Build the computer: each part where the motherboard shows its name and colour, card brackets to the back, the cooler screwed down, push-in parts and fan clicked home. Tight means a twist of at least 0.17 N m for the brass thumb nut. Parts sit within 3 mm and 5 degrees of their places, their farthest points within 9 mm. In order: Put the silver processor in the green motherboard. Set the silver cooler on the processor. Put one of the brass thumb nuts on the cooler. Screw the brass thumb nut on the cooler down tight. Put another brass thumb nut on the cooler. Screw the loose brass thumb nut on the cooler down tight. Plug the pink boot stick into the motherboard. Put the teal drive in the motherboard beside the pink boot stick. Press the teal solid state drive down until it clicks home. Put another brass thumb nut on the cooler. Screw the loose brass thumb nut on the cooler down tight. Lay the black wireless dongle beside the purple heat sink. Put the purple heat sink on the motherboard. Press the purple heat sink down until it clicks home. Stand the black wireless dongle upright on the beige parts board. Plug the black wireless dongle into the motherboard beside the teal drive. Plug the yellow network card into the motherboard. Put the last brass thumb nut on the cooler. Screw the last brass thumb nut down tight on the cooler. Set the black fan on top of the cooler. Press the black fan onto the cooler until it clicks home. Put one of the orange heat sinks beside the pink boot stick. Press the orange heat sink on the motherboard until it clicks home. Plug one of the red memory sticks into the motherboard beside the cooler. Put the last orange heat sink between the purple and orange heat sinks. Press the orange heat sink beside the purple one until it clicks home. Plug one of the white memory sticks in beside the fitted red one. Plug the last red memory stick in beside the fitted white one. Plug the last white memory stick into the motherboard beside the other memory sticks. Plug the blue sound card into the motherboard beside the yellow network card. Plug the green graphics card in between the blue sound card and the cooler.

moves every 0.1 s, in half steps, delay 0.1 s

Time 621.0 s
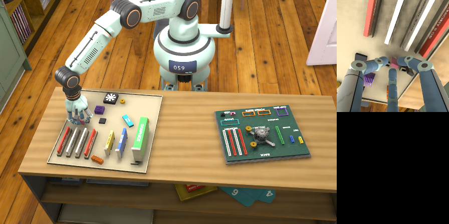C547 R391780501499600500405499530023t500480647i517510646m483509646e448684558

hold
R500502500
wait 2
Rt500505500i495497500m504498500
hold
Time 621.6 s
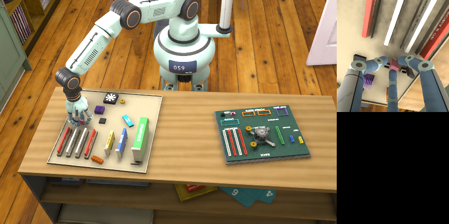C547 R390781501499600500405499530026t500479647i518510647m482510647e448685558

Rt500505500m504498500
Rt500505500i495497500m504498500
Rt500505500i495497500m504498500
Rt500505500i495497500m504498500
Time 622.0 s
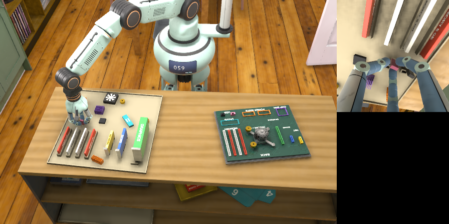C547 R390781501499600500405499530014t500486647i512507647m486508647e448685558

Rt500505500i495497500m504497500
Rt500502499i498499499m501499499
Rt500510494i487492491m513493492
Rt500519488i476486481m524487482
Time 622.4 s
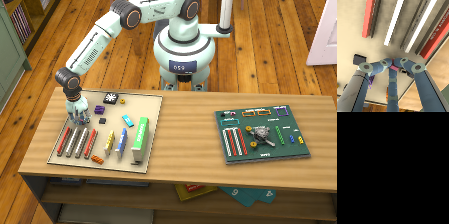C547 R390781501499600500405499530008t500489647i510506648m488507647e448685558

Rt500525483i469482472m531483474
Rt500523485i470483474
R500496500m529484476
R500486500
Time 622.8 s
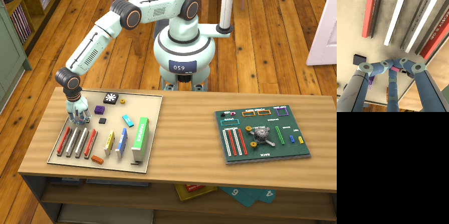C547 R390781501499600500405499530003t500492645i508504646m490505645e448685558

R504470501
R513452501
R532444502500498500500
R555450502500496500500
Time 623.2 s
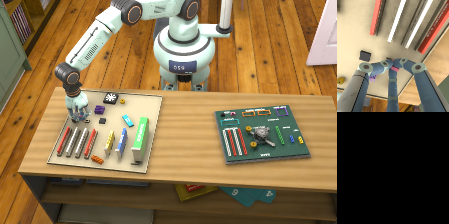C547 R392773501499600500404499530003t500492645i508504646m490505645e449681559

R578462503500494500500
R597474504501494498500
R607486506501494498500
R607494508502494501500
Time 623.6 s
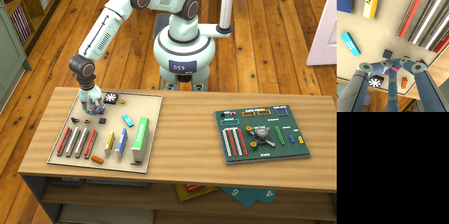C547 R410766502499600500403499526003t500492645i508504646m490505645e459665561

R607498508500492500500
R605498505501492498500t500521486i470485475
R607498506501494498500
R605498505501494498500
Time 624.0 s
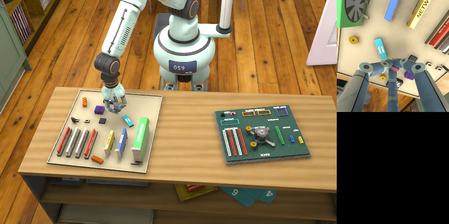C547 R434766503499600500402499520003t500492645i508504646m490505645e472654563

R609498507501492498500
R609498507501492498500
R605500507501494498500
R605500505501494498500
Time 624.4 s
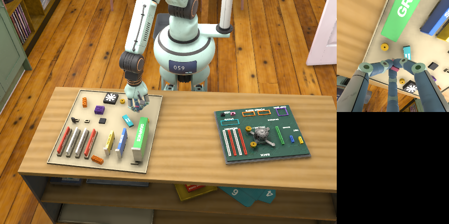C547 R458765504499600500401499515003t500492645i508504646m490505645e483647565

R604498504500492500500
R604498504500492500500m530485477
R607498506501492498500
R605500507501494498500
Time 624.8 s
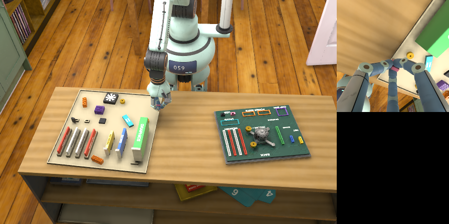C547 R481765505499600500400499509003t500492645i508504646m490506645e495643566

R605498507499494497500
R607498506499492497500
R607498506501492498500
R605498505500492500500
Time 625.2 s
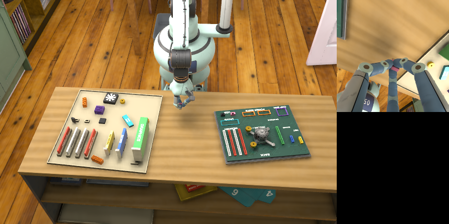C547 R505765506499600499400499504003t500492645i508504646m490506645e505640567

R605500505500492500500
R605500505501494498500
R604500504501494498500
R608498504499492497500i469485474m530485476
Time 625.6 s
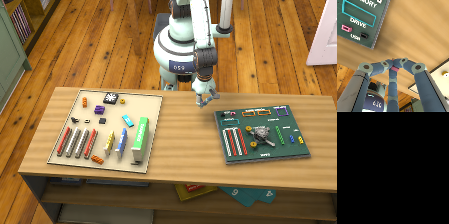C547 R528765507499600500400499499003t500492645i508504646m490506645e515641568

R605502505499492497500
R605506505501494498500
R595512505500494500500
R578520503
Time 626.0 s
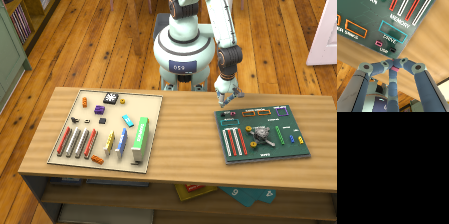C547 R551765508499600499400499493003t500492645i508504646m490506645e526643567

R553524502501498498500
R528522500
R511516500
hold
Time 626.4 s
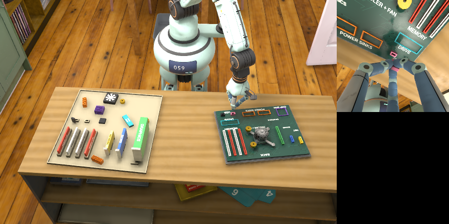C547 R561770508500600500400500492003t500492645i508504646m490506645e533647565

hold
hold
R500508500496500500500
R502516501493500502500
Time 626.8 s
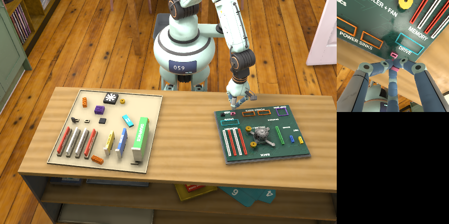C547 R561771508500600499400500492003t500492645i508504646m490506645e533647564

R503518503495500502500
R501518503497500501500
R500518500497500501500
R498516499
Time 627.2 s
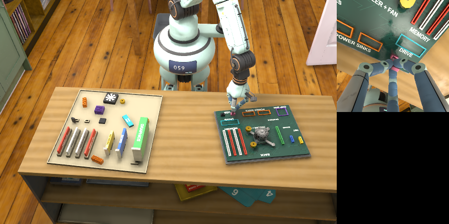C547 R561775509499600496400498492003t500492645i508504646m490506645e534648564

R500514500i468486474m531486476
R500512500
R500512500
hold
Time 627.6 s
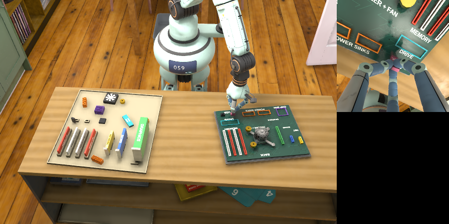C547 R561777509498600495400498492002t500493645i508505646m490506645e535649563

hold
R500516500
R500524500t500519488
R500530500t500521486i471483475m529483477
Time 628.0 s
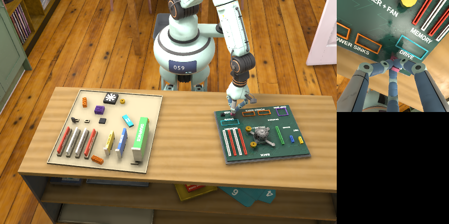C547 R561777509498600495400498492002t500493644i508505645m490506645e535650562

R498534499
R498528499
hold
R496516500
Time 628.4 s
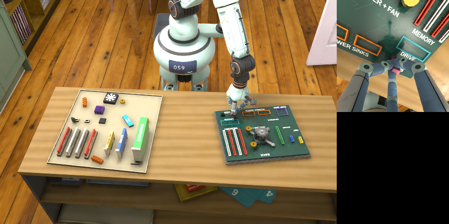C547 R562779508499600494400498492000t500494643i508502644m490504644e536651561

R496510500
R496504500
R496498500
hold
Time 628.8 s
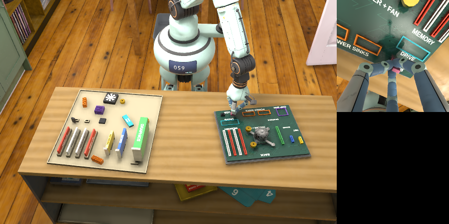C547 R562779509499600495400498492000t500494644i508502645m490503644e536651562

hold
R497498501t500515490i477489483m523489484
R497494501t500505497i491496495m508496495
R497488501t500499500i501500500m499500500
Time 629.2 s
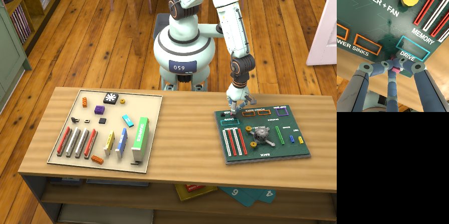C547 R562779509499600495400498492001t500494644i508502645m490503645e535651562

R497478501t500497500i502501500m497501500
R492458499t500496500i504503500m496503500
R483444500t500480501i516512500m485511500
R460446499502496501500t500479502i516512501m486511501
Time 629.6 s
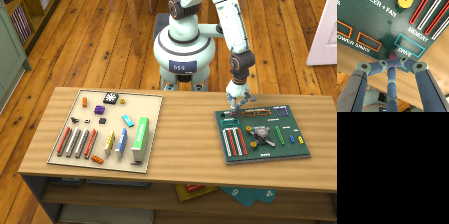C547 R560772508499600495400498492008t500490644i511504645m486505645e534648564

R434452498502494501500t500484502m490508501
R413466496503492499500i506505501m496504501
R401478495503490499500
R395488495500488500500t500499500
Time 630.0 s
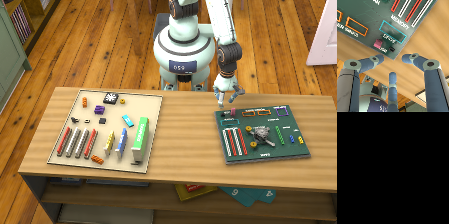C547 R545763508499600496401499487043t500471646i526515646m475514646e525641569

R394494497500488500500
R394496497502488501500
R392496496501488503500
R392496496501490503500
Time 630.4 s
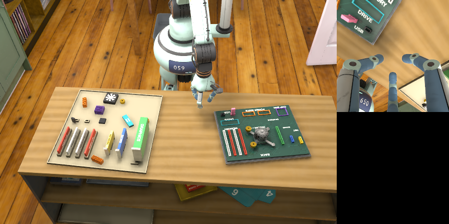C547 R521761507500600496403499478043t500470646i526515647m474515646e514638571

R395496495502490501500
R393496494502488501500
R395496495502488501500
R395496495499490502500
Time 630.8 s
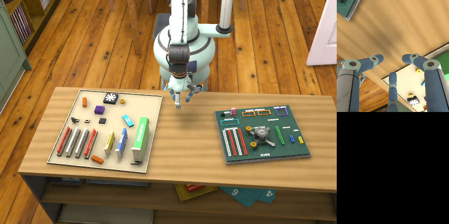C547 R497760506500600497405499469043t500470646i526515647m474515646e504638571

R395496495499490502500
R393496494502488501500
R390496495502488501500
R392496496501488503500
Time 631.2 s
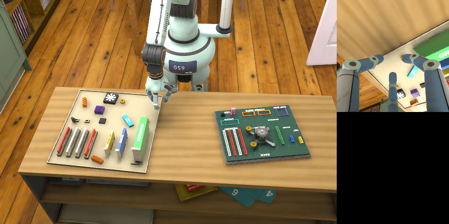C547 R474760506501600498408500461043t500470646i526515647m474515646e494640570

R394500497499490502500
R398512496500490500500
R403526494502490501500
R422548495501490503500
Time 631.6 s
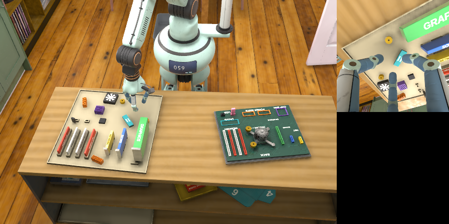C547 R451761505501600498411500454043t500470646i526515647m474515646e484644568

R439566497499490502500
R462572498499492502500
R481568499499494502500
R494550500
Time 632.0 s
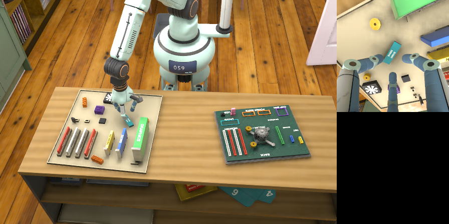C547 R439775505500600499414500448043t500470646i526515647m474515646e474654562

R498530499
R500512500
hold
R502500501
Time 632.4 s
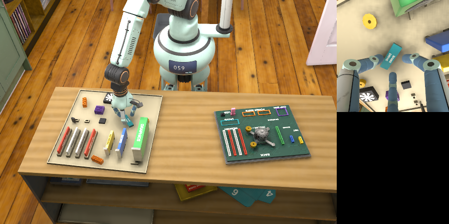C547 R439780504500600499415499448043t500470646i526515647m474515646e472658559

hold
R500502500
R500506500502500501500
R500512500
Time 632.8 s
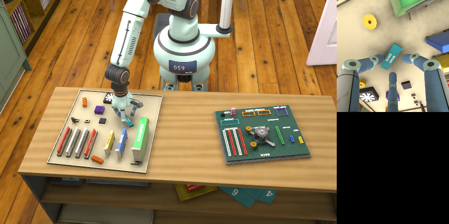C547 R439781505500600499415499448043t500470646i526515647m474515646e472658559

R500520500
R500524500
R500522500
R500516500
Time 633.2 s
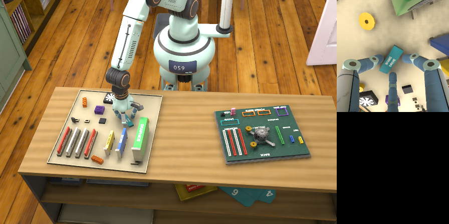C547 R439785505499600500415499448043t500470646i526515647m474515646e472660557

R499508502
hold
R500500500
hold
Rt500505500i495497500m505497500
Rt500502500i498499500m501499500
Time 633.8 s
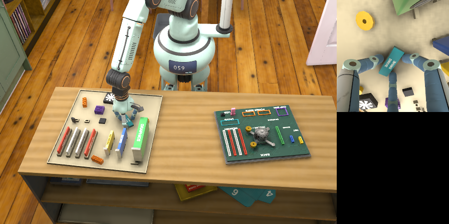C547 R439787505499600499415499448043t500470646i526515647m474515646e471662556

Rt500504499i494497498m506497498
Rt500504500i496498500m504498500
hold
Rt500503501i498498501
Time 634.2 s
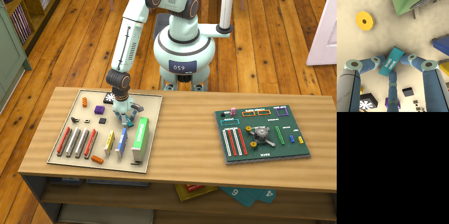C547 R439787505499600499415499448034t500474646i521512646m479512646e471662556

Rt500498500i496498500m503498500
Rt500503499i497498499m503498499
R500500500t500504498i496497498m505497498
R500490500t500506499i496497498m505497498
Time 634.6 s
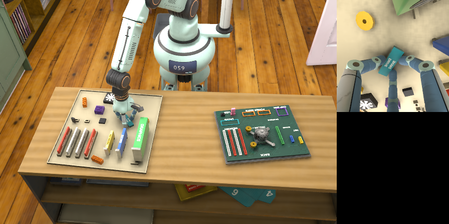C547 R439787505499600499415499448029t500475646i518511646m481511646e471661556

R500476500
R502454501t500505499m503497499
R504432500m502497499
R513412499500494500500t500505498
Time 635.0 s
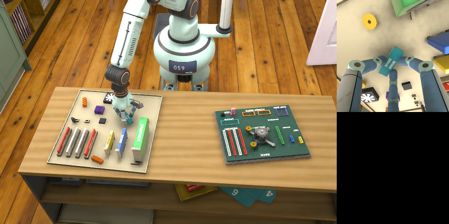C547 R439779505499600499415499448026t500476647i517511646m484511646e472658558

R529406498500488500500
R549422496500482500500
R569440495502478501500
R587468493502474501500
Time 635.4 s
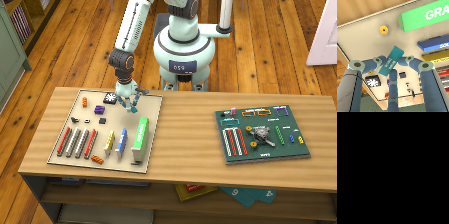C547 R447761504499600499421498439026t500477647i517511646m483511646e480648565

R602490491501472498500
R609506491501470498500
R608512493500470500500
R611516492501470498500
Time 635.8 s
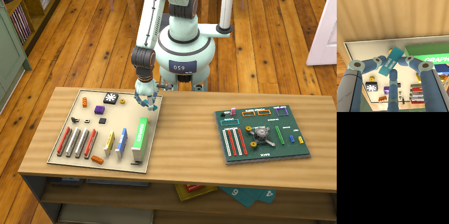C547 R470760502499600499436499423026t500477647i517511646m483511646e490643567

R609514491501472498500
R611514492501470498500
R611514492499470497500
R609516491499470497500
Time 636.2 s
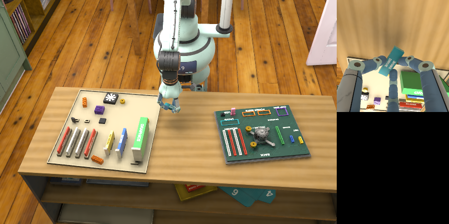C547 R494763500499600500454499411026t500477647i517511646m483511646e500642565

R609516491500470500500
R611516492500470500500
R611514492501470498500
R608514493501470498500
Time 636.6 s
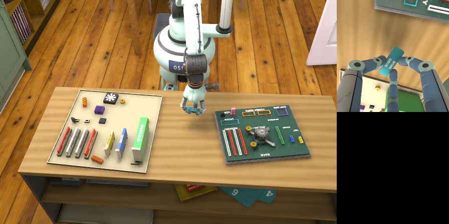C547 R518766498499600499476499403026t500477647i517511646m483511646e511644563

R608516493499470497500
R611520492499470497500
R602522491501472498500
R589528492500476500500
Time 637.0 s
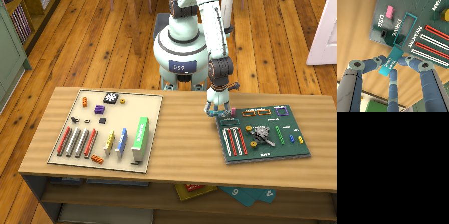C547 R542770496500600499498499400026t500477647i517511646m483511646e522649559

R569532495498484499500
R542530497499492497500
R517524500
R504512500
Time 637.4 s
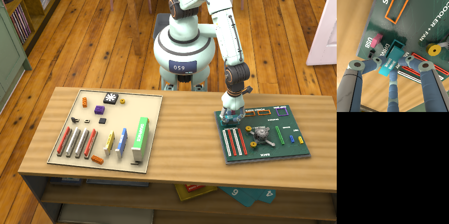C547 R555777495500600499508499400026t500477647i517511646m483511646e531655556

hold
hold
hold
R500508500502498501500
R501516498
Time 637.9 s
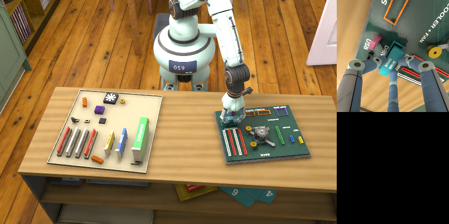C547 R555778495500600499509499400026t500477647i517511646m483511646e531656555

R501518498502500501500
R501516498
R500514500
R500512500
